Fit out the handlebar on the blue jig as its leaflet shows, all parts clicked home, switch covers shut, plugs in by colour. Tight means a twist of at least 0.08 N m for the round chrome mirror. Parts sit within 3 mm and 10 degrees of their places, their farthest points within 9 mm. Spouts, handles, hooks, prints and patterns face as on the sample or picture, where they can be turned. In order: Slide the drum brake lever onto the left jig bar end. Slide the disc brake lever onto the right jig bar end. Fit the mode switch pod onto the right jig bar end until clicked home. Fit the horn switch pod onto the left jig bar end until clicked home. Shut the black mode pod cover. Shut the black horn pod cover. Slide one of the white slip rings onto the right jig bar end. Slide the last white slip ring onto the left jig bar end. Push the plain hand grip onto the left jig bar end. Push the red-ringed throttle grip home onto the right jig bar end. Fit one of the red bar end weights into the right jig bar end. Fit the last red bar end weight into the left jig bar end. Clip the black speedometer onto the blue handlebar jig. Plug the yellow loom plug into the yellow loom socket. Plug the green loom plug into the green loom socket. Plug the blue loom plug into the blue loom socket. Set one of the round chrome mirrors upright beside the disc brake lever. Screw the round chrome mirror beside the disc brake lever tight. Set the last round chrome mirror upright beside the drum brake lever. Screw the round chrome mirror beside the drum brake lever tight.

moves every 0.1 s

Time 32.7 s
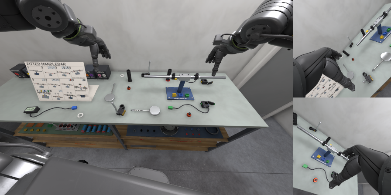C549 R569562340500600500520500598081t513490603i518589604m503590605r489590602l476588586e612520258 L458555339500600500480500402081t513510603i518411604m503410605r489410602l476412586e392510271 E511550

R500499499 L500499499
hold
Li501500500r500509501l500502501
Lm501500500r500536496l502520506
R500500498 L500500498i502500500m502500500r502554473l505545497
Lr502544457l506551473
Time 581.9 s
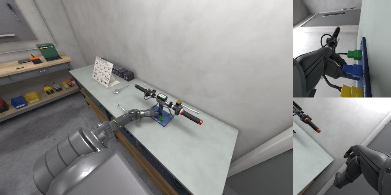C539 R596637253531577556538436567032t512509591i513569591m505536562r492534555l482532550e596584150 L522662387567548556427554542010t504474605i520450607m506451606r492463547l482465543e445616318 E543540

L498509499
L497509500
hold
hold
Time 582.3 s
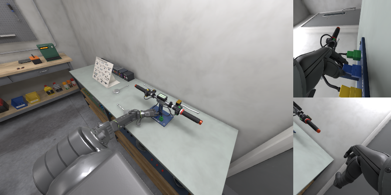C539 R596637254531577556538436567032t512509591i513569591m505536562r492534555l482532550e596584151 L523662387568548556427554542008t503472604i524452607m506450606r492463547l482465543e446617318 E543540

hold
L498509501
L498511501
L497512501
L497513501
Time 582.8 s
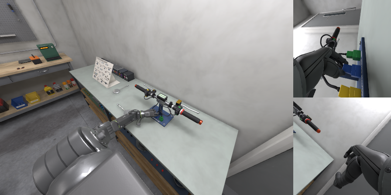C539 R596637254531577556538436567032t512509591i513569591m505536562r492534555l482532550e596584151 L523663387568547556427554542008t503471604i524452607m506449606r492463547l482465543e447617319 E543540

hold
hold
L498512501
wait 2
L498513501
L498515501
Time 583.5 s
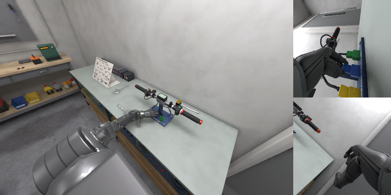C539 R596637254531577556538436567032t512509591i513569591m505536562r492534555l482532550e596585151 L523663387568547556428555542007t503470604i524452607m506448606r492463547l482465543e447617319 E543540

L498516501
L498517501
hold
hold
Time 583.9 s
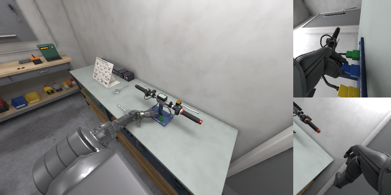C539 R596637254532577556538436566032t512509591i513569591m505536562r492534555l482532550e596585152 L523663388568546556428555542007t502469603i525452607m506447606r492463547l482465543e448617320 E543540

hold
L498510501
L499505501
L499499501
L498495501
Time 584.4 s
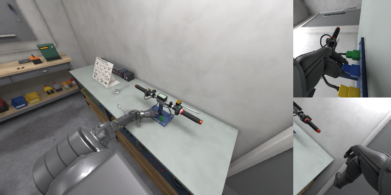C539 R596637254531577556538436567032t512509591i513569591m505536562r492534555l482532550e596584150 L523663387568548556427554542007t503469603i525452607m506448606r492463547l482465543e446617318 E543540

L498495501
L498496500
hold
hold
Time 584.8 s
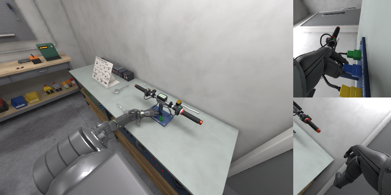C539 R596637253531577556538436567032t512509591i513569591m505536562r492534555l482532550e596584149 L522662386567549556426554541008t504471604i525452607m507450606r492463547l482465543e444616317 E543540

hold
hold
L495500501
L493502503
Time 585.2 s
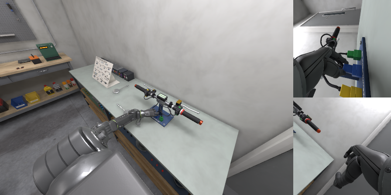C539 R596637253531577556538436567032t512509591i513569591m505536562r492534555l482532550e596584149 L522662386567549555427554542008t504471604i525452607m507449606r492463547l482465543e444616317 E543540

L493505503
L494508502
hold
L495508502
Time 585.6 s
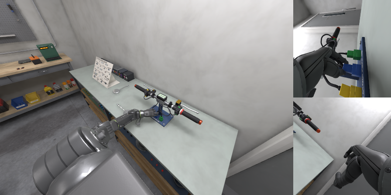C539 R596637254531577556538436567032t512509591i513569591m505536562r492534555l482532550e595584150 L522662387568548556427554542008t504470604i525451607m507448606r492463547l482465543e445616319 E543540

hold
hold
hold
L493508503
L491509504
